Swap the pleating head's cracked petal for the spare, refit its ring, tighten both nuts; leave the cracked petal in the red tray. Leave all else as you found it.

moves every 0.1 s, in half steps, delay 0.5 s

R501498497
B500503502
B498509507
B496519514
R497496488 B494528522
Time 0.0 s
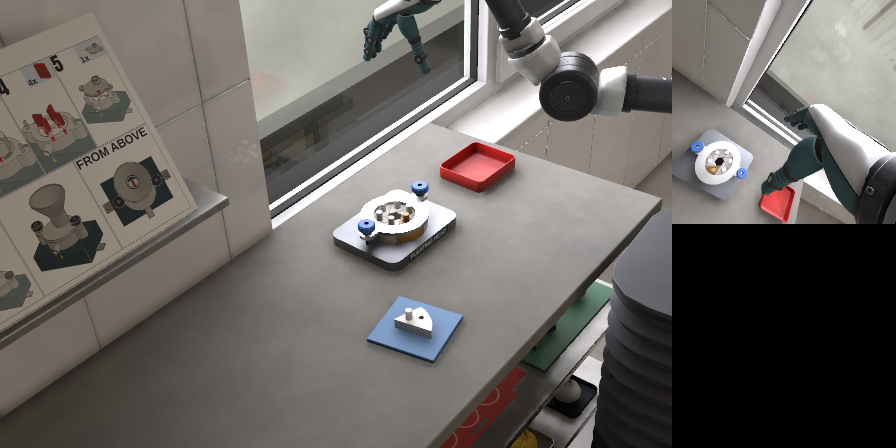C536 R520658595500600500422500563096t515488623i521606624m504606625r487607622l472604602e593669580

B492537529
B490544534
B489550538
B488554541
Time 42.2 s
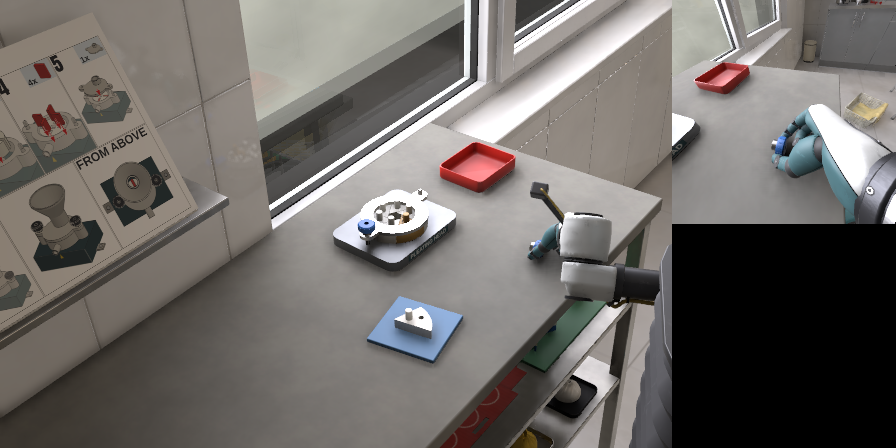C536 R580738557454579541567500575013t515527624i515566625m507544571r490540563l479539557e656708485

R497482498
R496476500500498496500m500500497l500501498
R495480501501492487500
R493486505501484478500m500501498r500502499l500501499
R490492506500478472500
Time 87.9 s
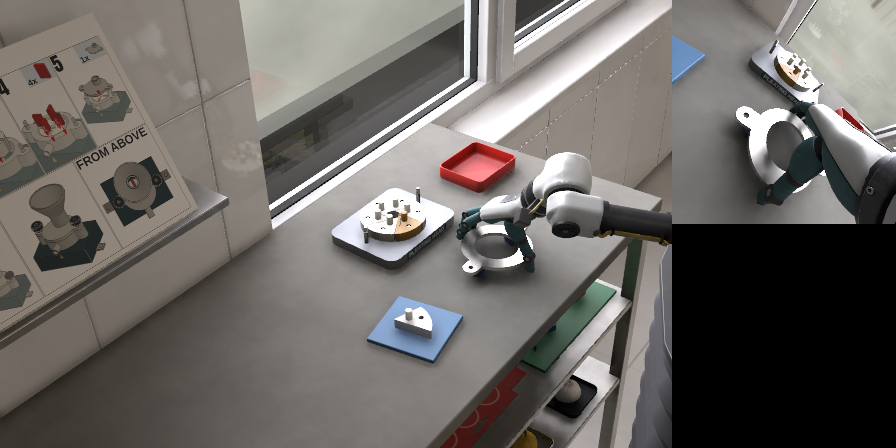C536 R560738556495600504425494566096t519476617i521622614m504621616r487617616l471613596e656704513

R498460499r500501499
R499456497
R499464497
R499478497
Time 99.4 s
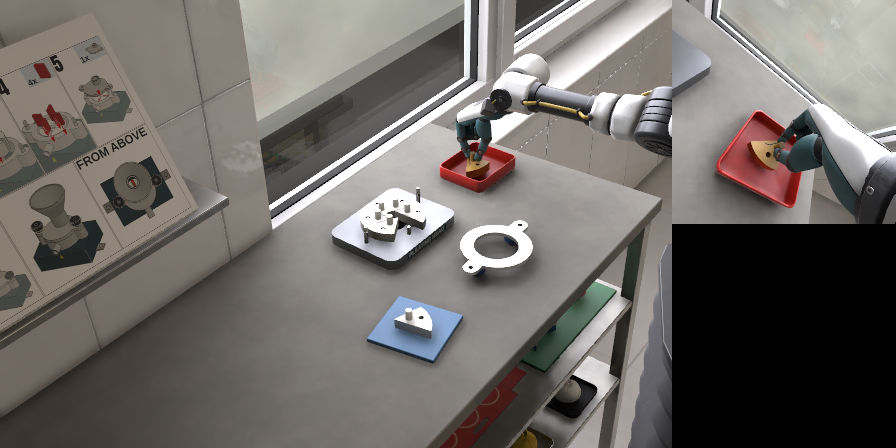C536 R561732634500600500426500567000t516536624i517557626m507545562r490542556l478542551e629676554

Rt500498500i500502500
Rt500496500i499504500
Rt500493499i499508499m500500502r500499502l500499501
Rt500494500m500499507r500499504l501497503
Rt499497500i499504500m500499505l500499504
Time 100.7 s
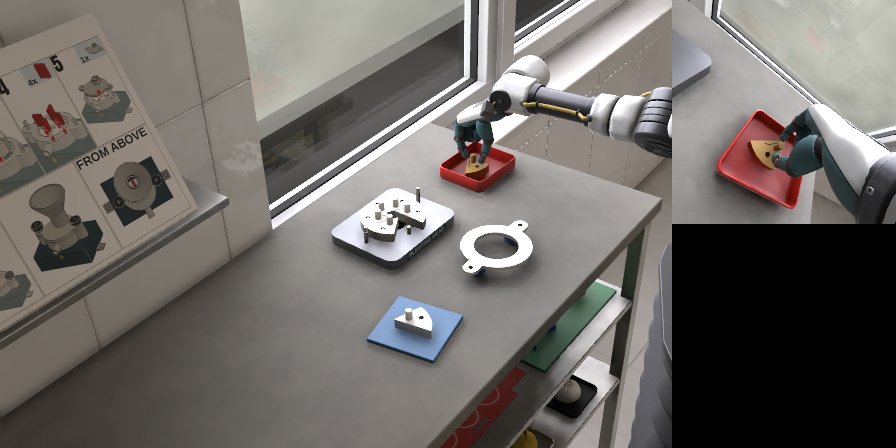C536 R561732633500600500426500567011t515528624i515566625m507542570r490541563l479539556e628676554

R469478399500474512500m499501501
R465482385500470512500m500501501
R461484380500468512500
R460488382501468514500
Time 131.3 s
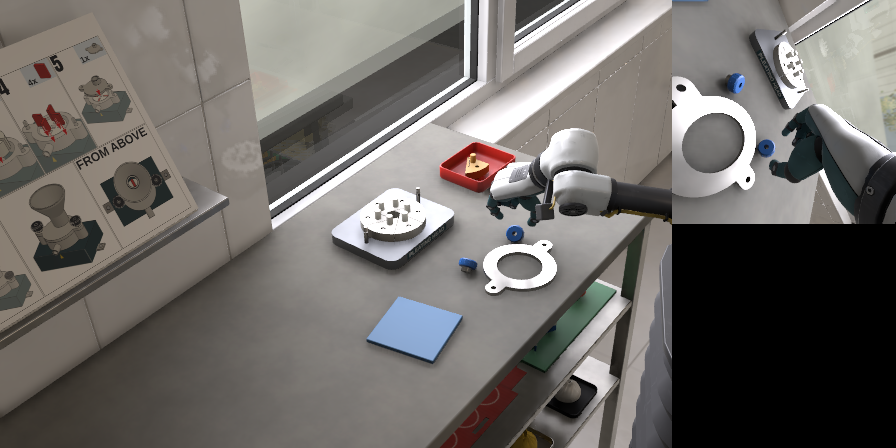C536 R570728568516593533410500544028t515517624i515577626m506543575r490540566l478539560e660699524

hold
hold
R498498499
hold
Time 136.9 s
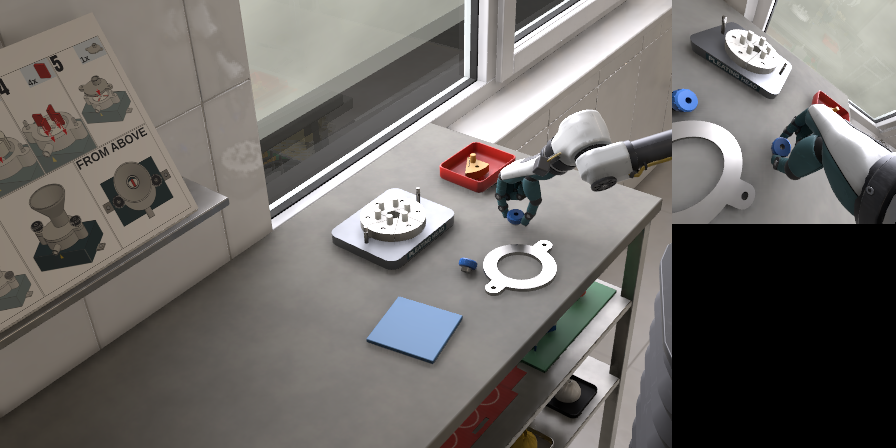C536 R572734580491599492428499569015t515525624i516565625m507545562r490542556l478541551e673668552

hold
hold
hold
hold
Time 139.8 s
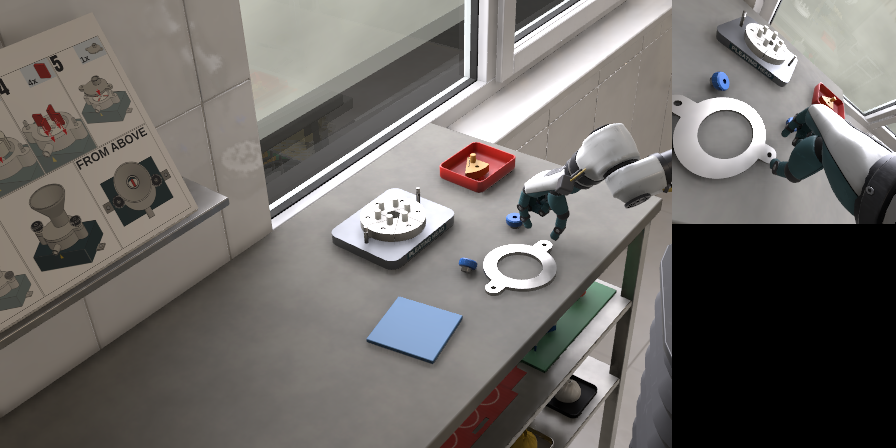C536 R582732564499600500429499571025t515519624i515574625m507544574r490540566l478539559e680670546

hold
R496500495
hold
hold
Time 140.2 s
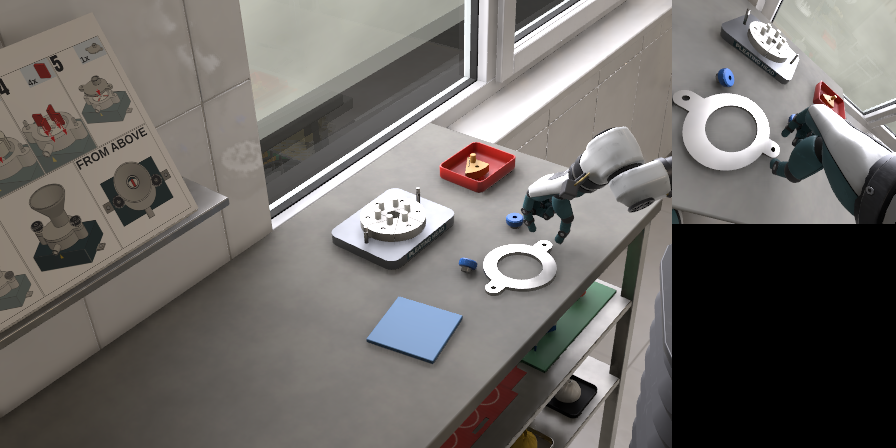C536 R583733563500600500429500571025t515519624i515574625m507544574r490540566l478539559e681671545

R497498498
hold
hold
Rt500499501i500502501
Rt500493502i499509502
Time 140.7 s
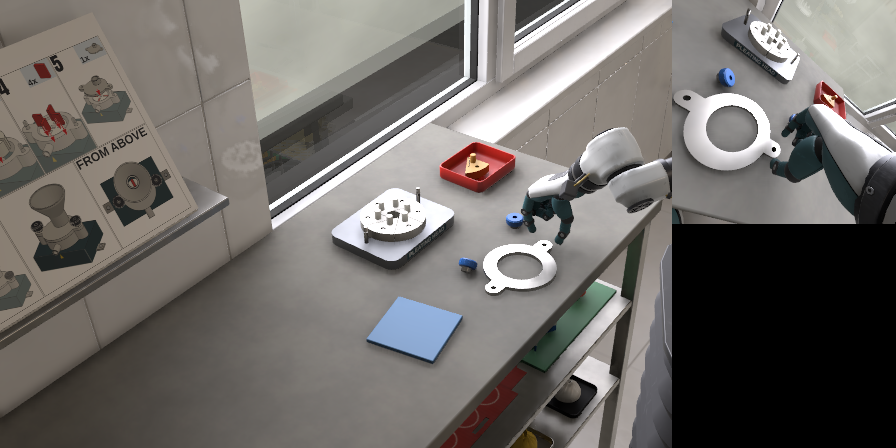C536 R583733563500600500429500571025t515519624i515574625m507544574r490540566l478539559e681672544

Rt500482502i500520501
Rt500475499i500525498
Rt501477497i501521496
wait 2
Ri500501500
hold
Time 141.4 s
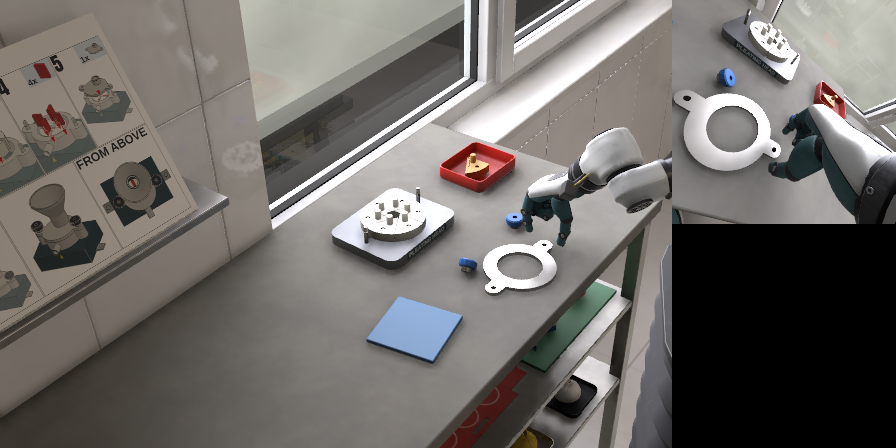C536 R583733563500600500429500571039t515511626i514585627m507544574r490540566l478539559e681673544

hold
R497508498t500506501i500488502
R497518498t500511501
R497518498t500514501i500487500
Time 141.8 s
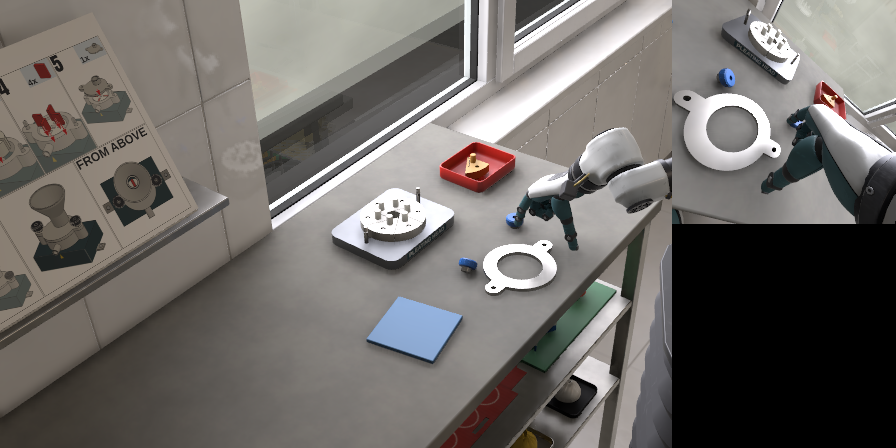C536 R583733563500600500429500571071t516488623i515606623m507544574r490540566l478539559e681673544

R497510498t500512497i500489491
Rt499511491i500488486
Rt500513483i501489484
Ri501491490
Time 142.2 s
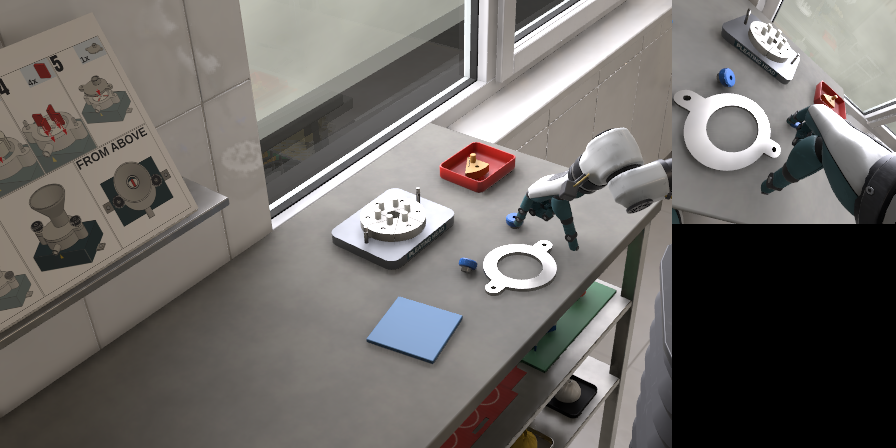C536 R583733563500600500429500571069t516489623i515602625m507544574r490540566l478539559e681674543

Rt500506492i500497496
Rt500503497i500498499
Rt500499500
Rt500502499i501495499m500500499r500500499l501501499
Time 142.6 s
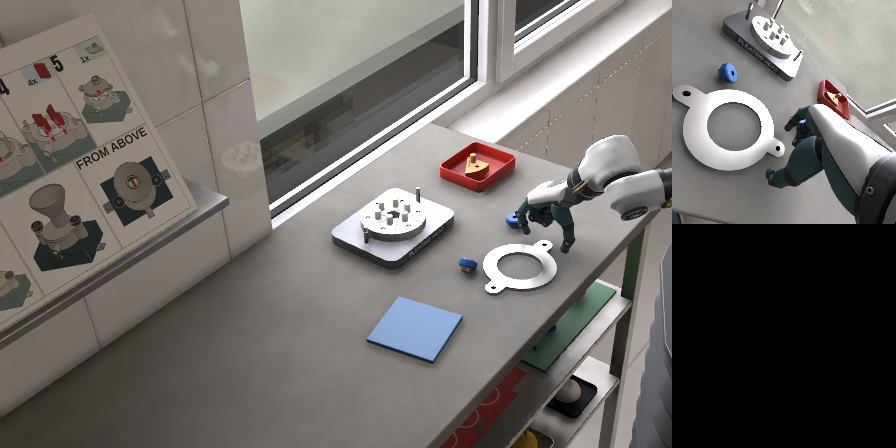C536 R583736563500600500429500571042t516507621i515583617m507544574r490540566l478539559e681678538

R498506496i500499500m499500500r501500500l501500500
R499518497t501506498i501496499m500500499r500500499l501500499
R498528499t501501500i500502501m500500501r500500501l500500501
R498530499
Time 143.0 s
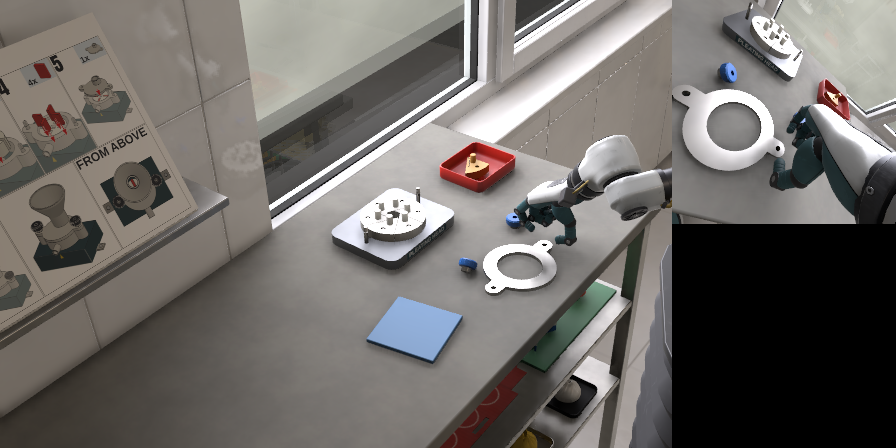C536 R583736563500600500429500571028t516517607i516575608m507544574r490540566l478539559e681678539

R498524499
hold
R497500498
hold
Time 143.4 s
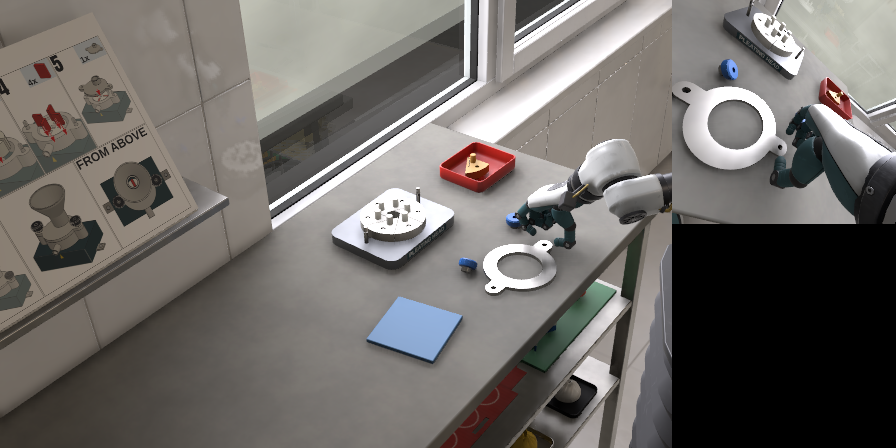C536 R583739562500600500429500571022t516520606i517572607m506544573r490540565l479539559e680681536

hold
hold
R497500498
hold
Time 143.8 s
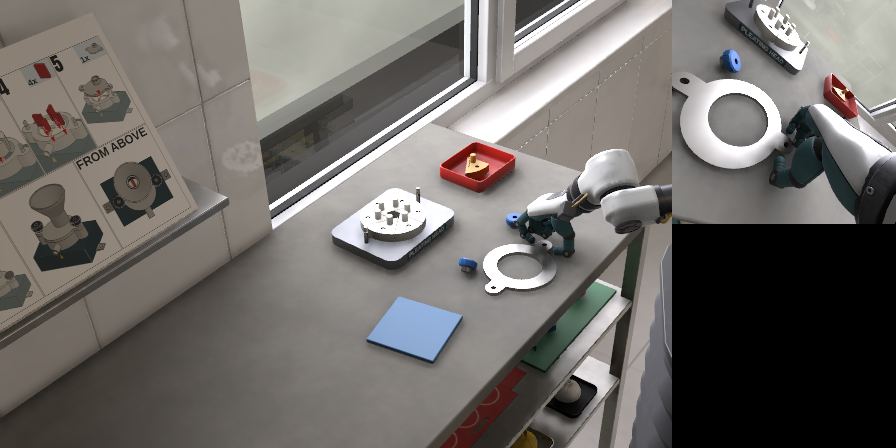C536 R583743563500600500429500571025t517519607i517574608m506544574r490540567l479539560e680685531

R499502497
Rt500504500i500495500
hold
R498500499
Rt500502500i500495500
Rt500503500
R498500499i500495500
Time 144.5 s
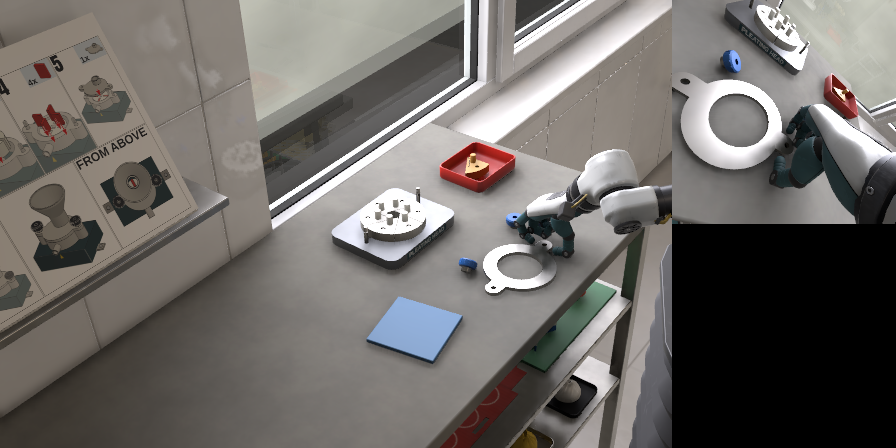C536 R583743562499600500429499571025t517519607i517574608m506544574r490540567l479539560e679686531

Rt501503500i500501500
Rt501503500
Rt500501499i500498499r500500499
Rt500505498i501492498m500500498r500500497l500500498
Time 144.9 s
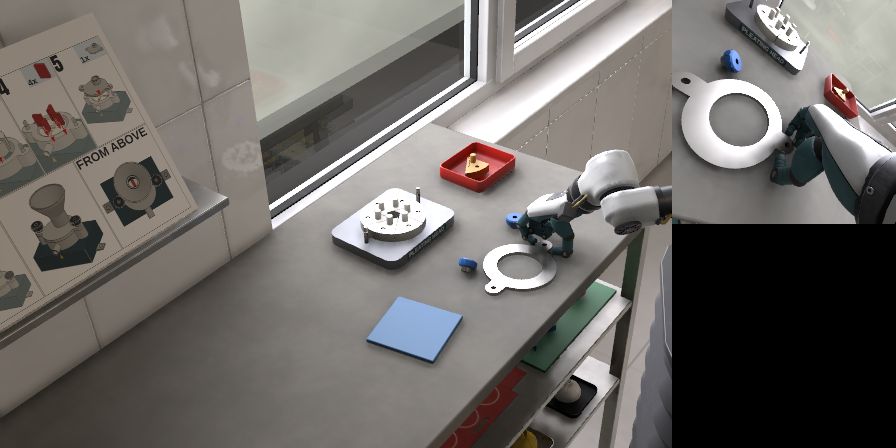C536 R583743562500600500429500571018t517523607i517569607m506544574r490540567l479539560e680686531

Rt501510496i502487495m500500497l501500497
Rt501512496i502487495m500500497r500500497
Rt501514495i502487494m500500497r500500497l501501497
R498500499m500500497r500500497
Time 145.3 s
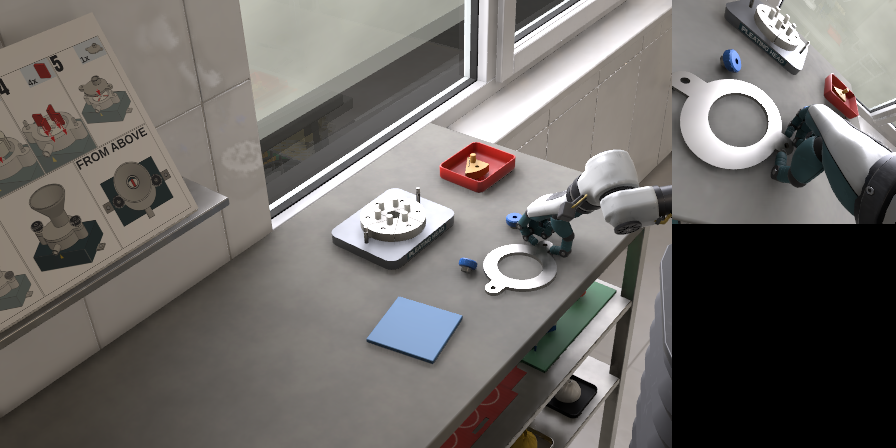C536 R583743562500600500429500571014t517526606i517567607m506544574r490540567l479539560e680685531

Ri503486494m500500497r500500497l500500498
Rm500500497r500500497l500500498
hold
Rm500500497r500501497l500501498
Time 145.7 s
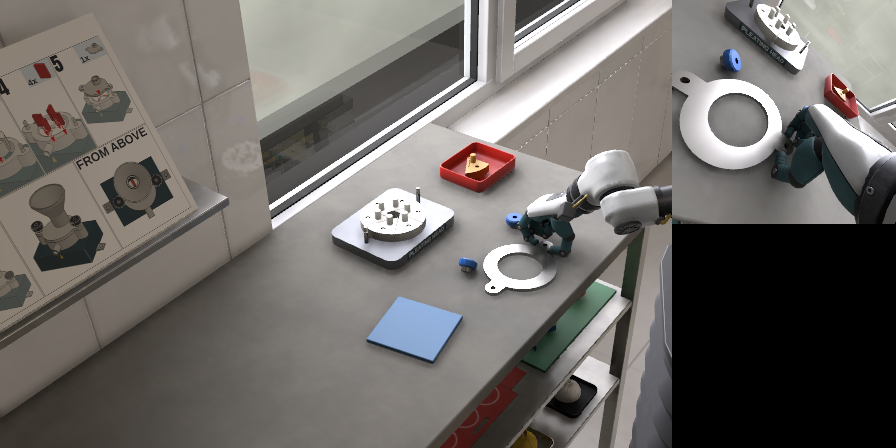C536 R583743562500600500429500571013t517527606i518565607m506544572r490540563l479539557e680686531

hold
R497498498m500500497l500501498
R497492498
R498486496i501486493m500501498r500501499l500501499
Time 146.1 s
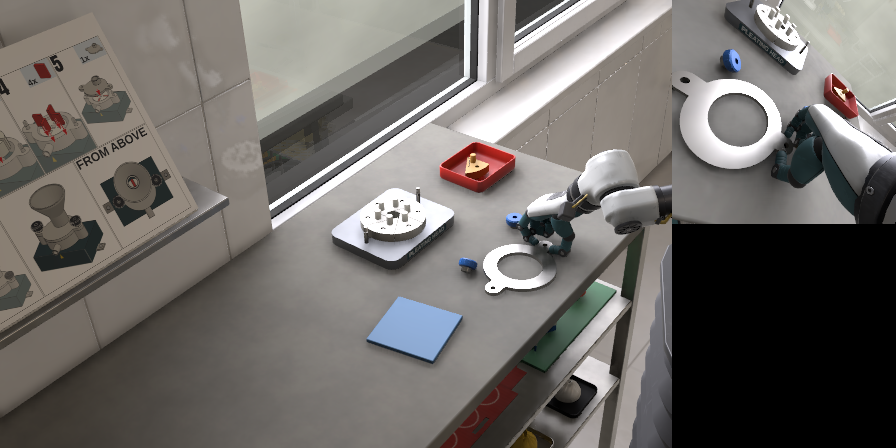C536 R583743563500600500429500571012t518527606i518565608m506544568r490540560l479540554e680685531

R498480496500498500500
R498476496
R498474499t502514493r499502499
R497472501
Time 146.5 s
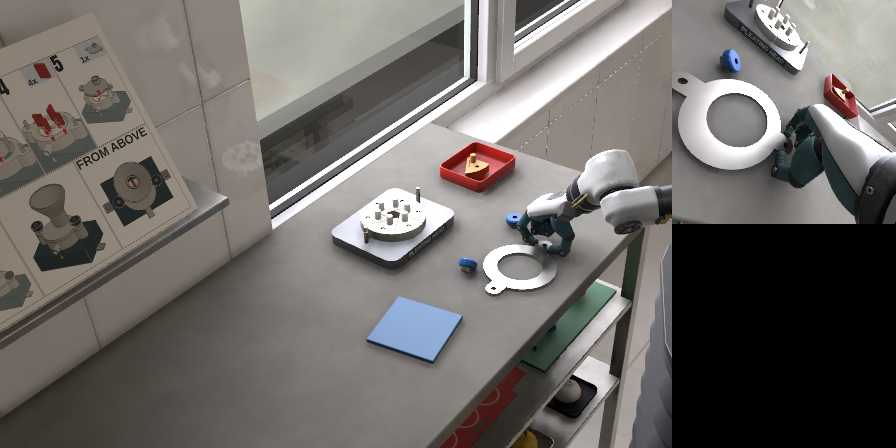C536 R583743563500600500429500571012t518527607i519565608m506544565r490541557l478541552e679685531

R495472504500498500500
R491476511500494500500
R489486523500486500500
R483494537500478500500
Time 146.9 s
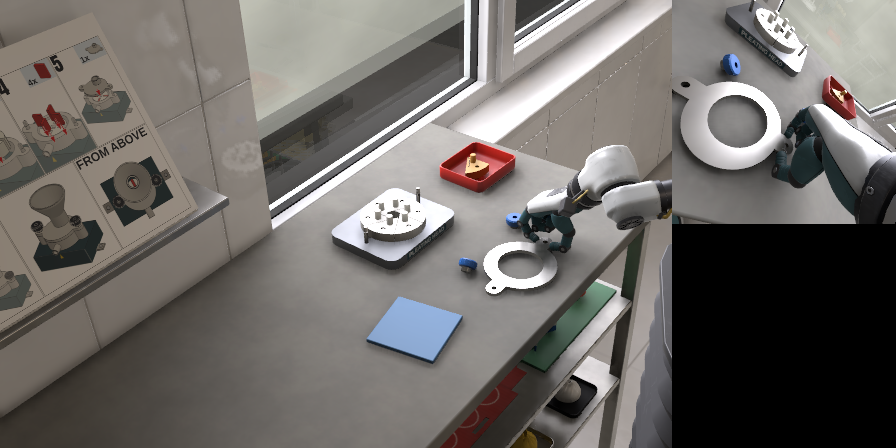C536 R583740562500600500429500570013t517527607i517565608m506545563r490542556l478542551e680683534

R482496543500476500500
R479496543500476500500
R479496543501474498500
R479496543501474498500
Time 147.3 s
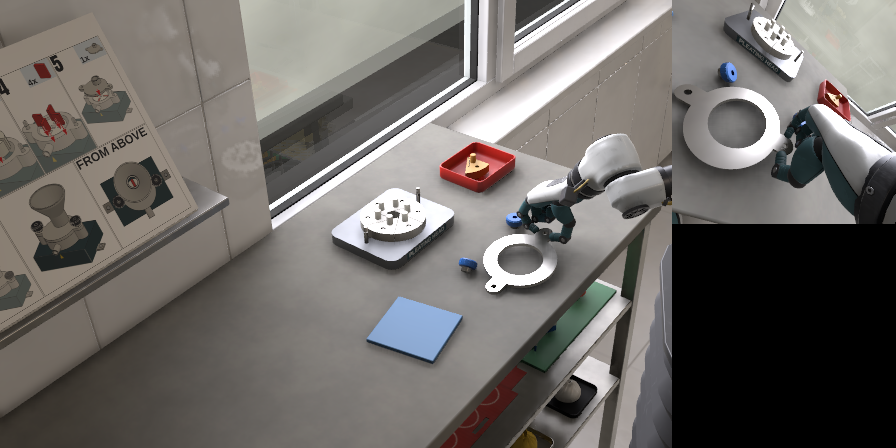C536 R583736564500600500428500569013t517527607i517565608m506545563r490543556l478542551e681675542

R481496545500476500500
R482496543500476500500
R484494539502478501500
R486494531502482501500
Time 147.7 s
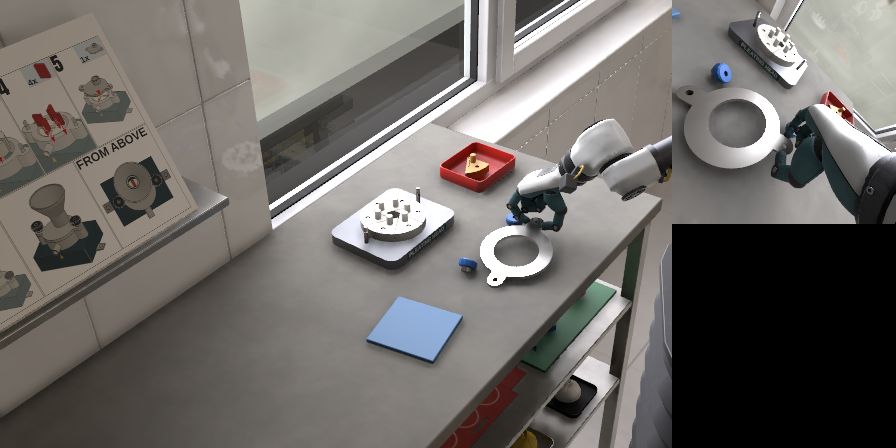C536 R580735572500600500418500557013t518527607i517565608m506545563r490543556l478542551e677661554

R490496522500488500500
R493496512500492500500
hold
hold
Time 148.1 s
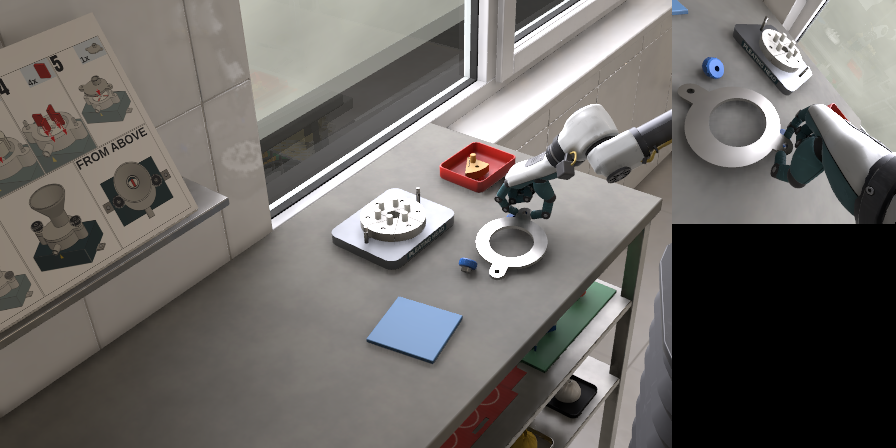C536 R576735581501600499409501542013t518527607i517565608m506545563r490543556l478542551e672656559

hold
R499496497
hold
R502496497
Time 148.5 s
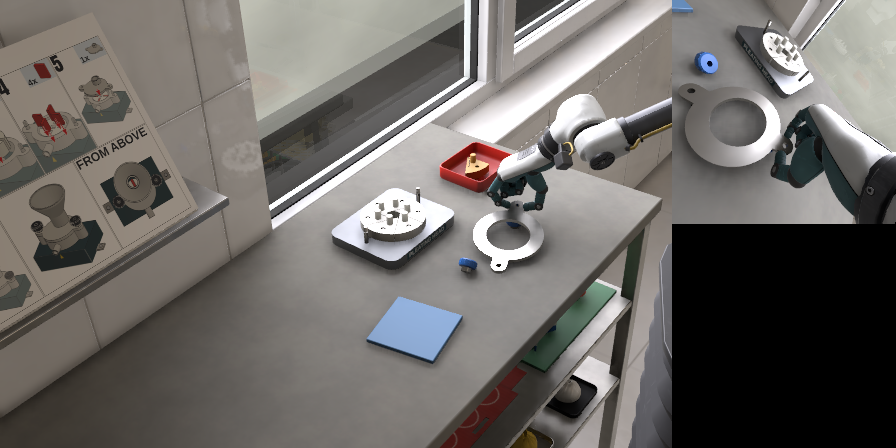C536 R574735586501600500405501533013t518527607i517565608m506545563r490543556l478542551e670657559

R507496495
R510498494
R507500495
R505502496
R502504497
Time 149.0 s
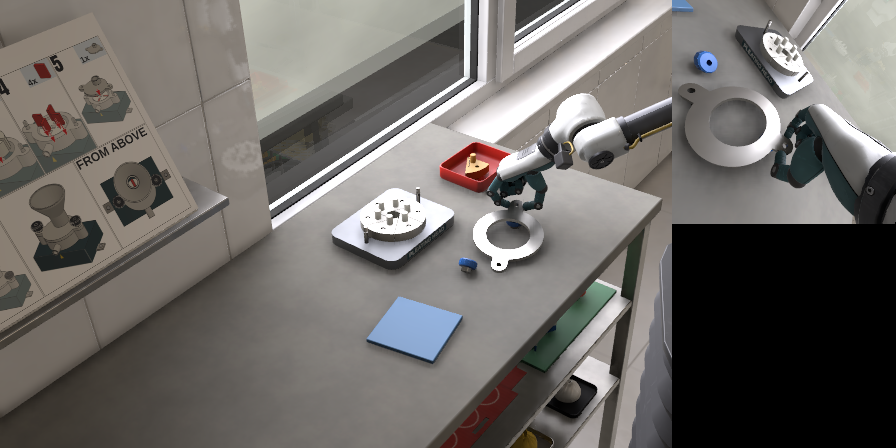C536 R574735586500600500405500532013t518527607i517565608m506545563r490543556l478542551e670657559

R501504498
Rt499513494
hold
hold
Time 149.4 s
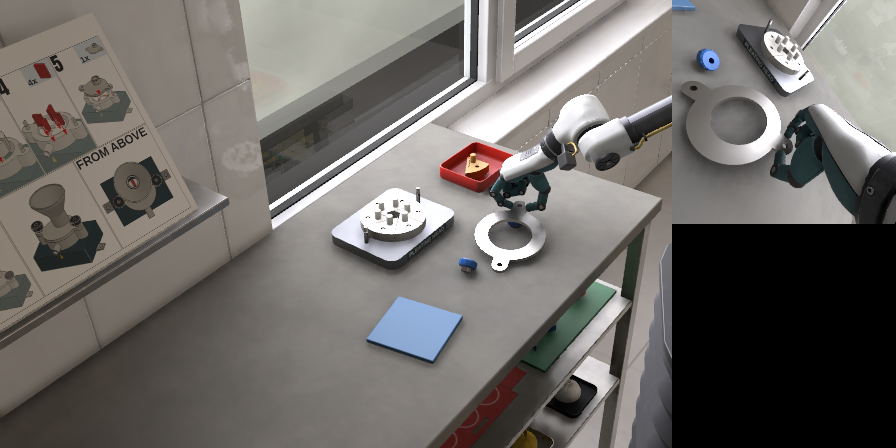C536 R575736586500600500405500532013t519527607i517565608m506545563r490543556l478542551e670654560

hold
Rt499510496i502489495
R502502497t500504499i501496499
Rt500499500i500501500
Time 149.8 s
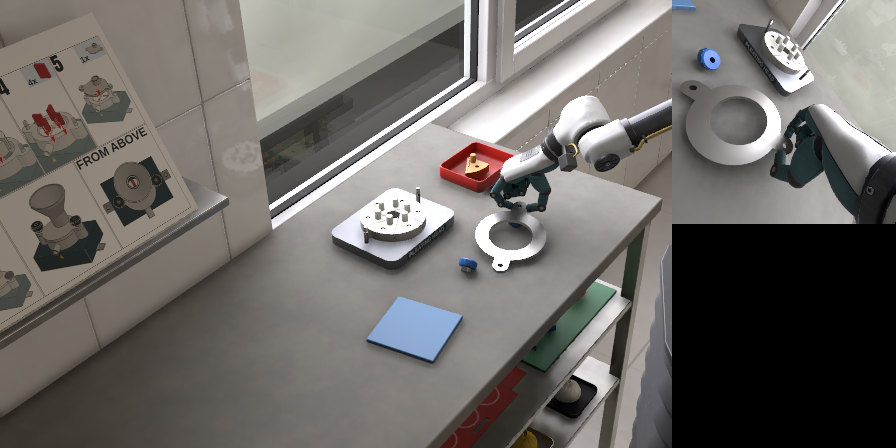C536 R576736586500600500405500532013t519527607i517565608m506545563r490543556l478542551e670656560

Rt500497500i500503500
R501500498t499494500i499505500
Rt497488501i498512500m500499505r500498504l501498503
Rt498492500i499509500m500499506r500499503l500499503
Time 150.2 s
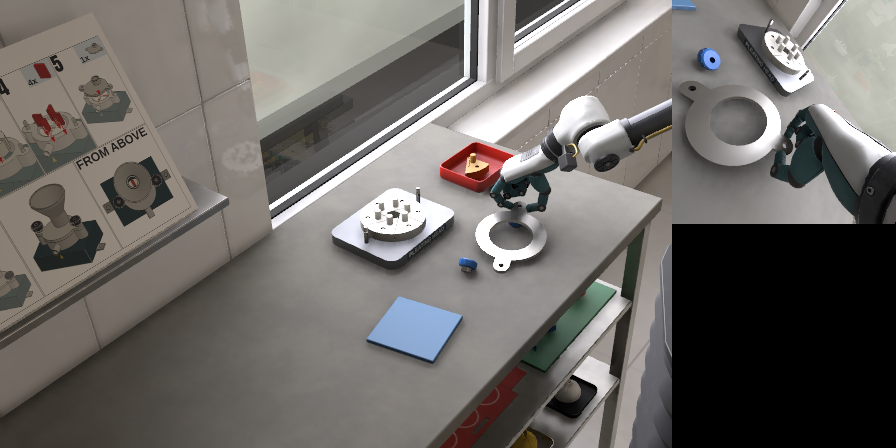C536 R576736586500600500405500532013t519527607i518565608m506545563r490543556l478542551e670656560

Rt499497499m500500506r500498507l501498505
R499494497502498501500m500500506r500500504l500499503
R499486497510496499500m500500505r500500504
R499476495520492498500m500499504r500500502l500500502
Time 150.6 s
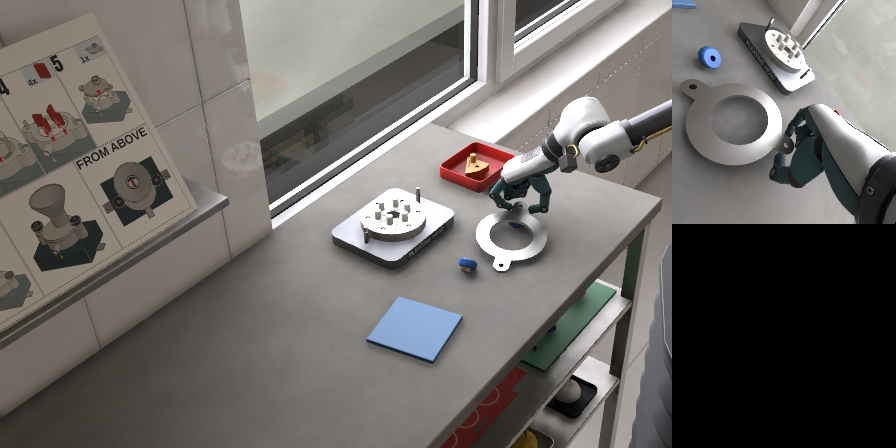C536 R576737586500600500405500532020t518522607i517569608m506545563r490543556l478542551e670656560

R495472481520492498500r500500502
R490474466514494499500r500500502
R485476450507496500500l501500502
R481478441505498499500r500499501
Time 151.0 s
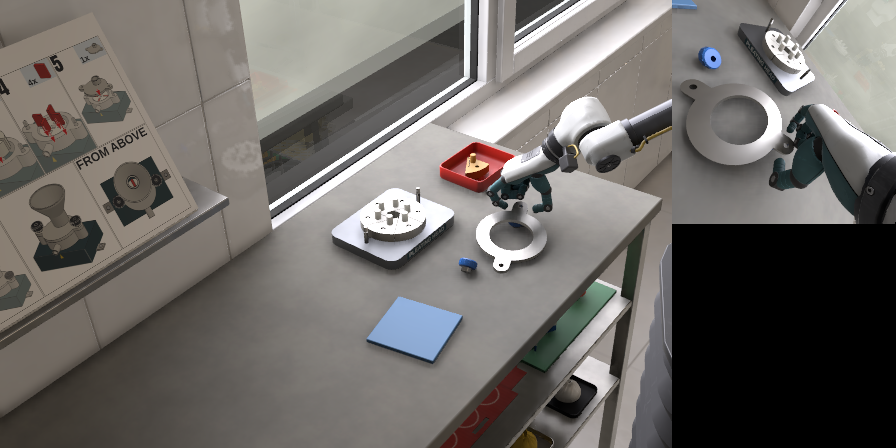C536 R576736586500600501405500531028t516517607i516577608m506544571r490541562l478540556e670655560

R478478434
R475480432503500499500
R478482439
R481484445502498501500
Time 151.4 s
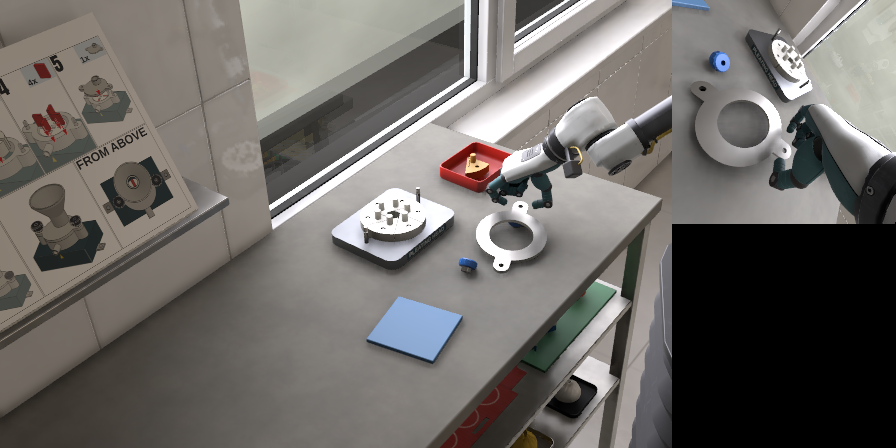C536 R575732582501599513404497527028t516517606i516577608m506543574r490541565l478539558e670649562

R487490467
R492494486
hold
R498498499
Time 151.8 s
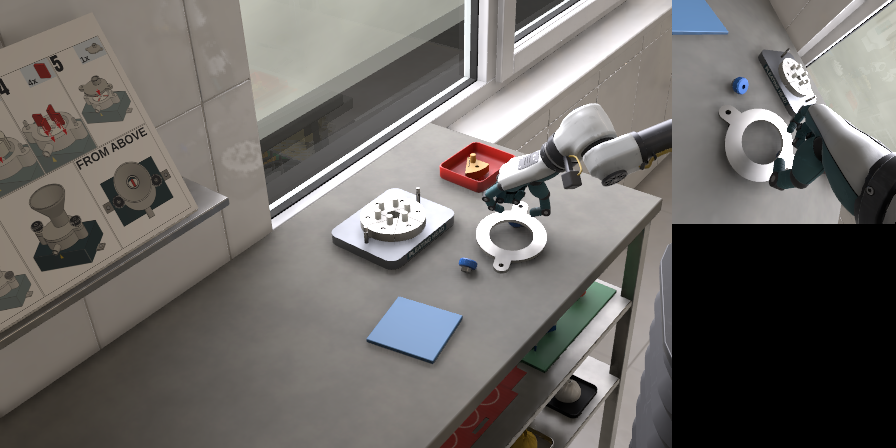C536 R571728570501599515404497526028t516517606i516577608m506543574r490540566l479539560e673664555

hold
Rt500499501i500502501m500501501
Rt501490509i499514505m499505513r500499505l500499501
Rt501475513i501533506m498525534r499509529l501499514
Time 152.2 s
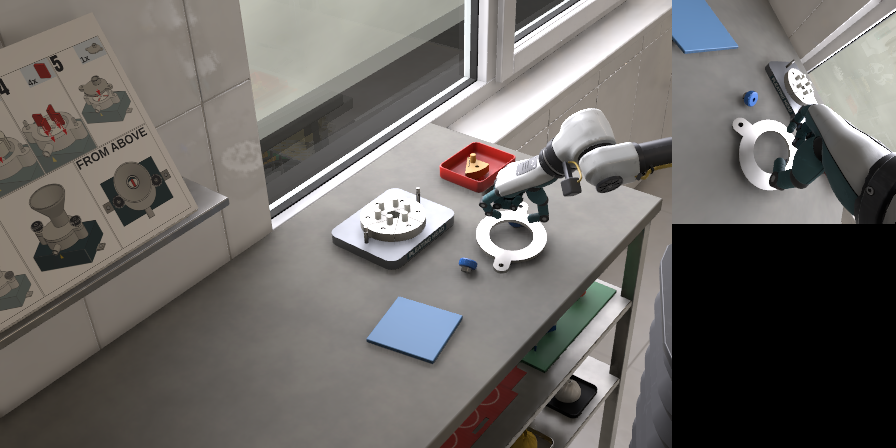C536 R569726564501599515403497526028t516517606i516577608m506543574r490540566l479539560e672675547

Rt500461506i504543499m497564537r495545548l497520540
Rt498458492i506536494m499577519r496576536l492562539
Rt497472488i504520493m500556501r499574510l489583508
Rt498486490m500527493l494560487
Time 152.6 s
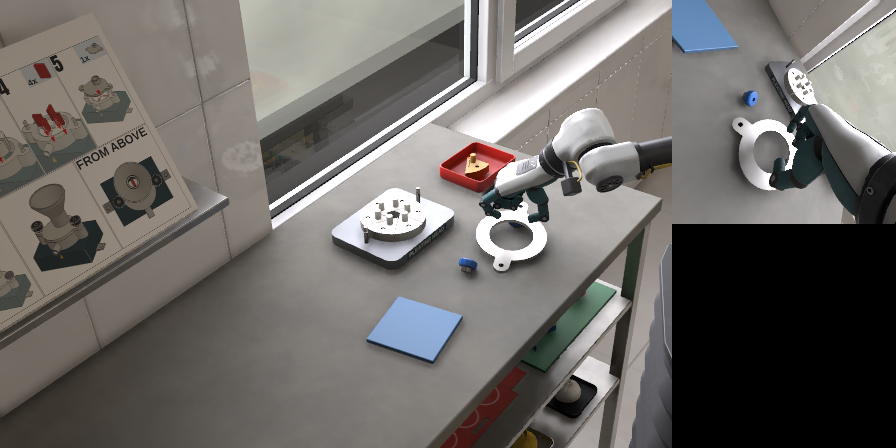C536 R569726564501599515403497526030t516516607i516578609m506544575r490540566l479539560e672675547

Rt501494495m500510496r502519492l499528481
Rt501498497m500505497r500510494l500509490
R498508499t500503502i500499500m500500501r500503499l501503497
R501526503501500503500t500506505i500498502m500498502
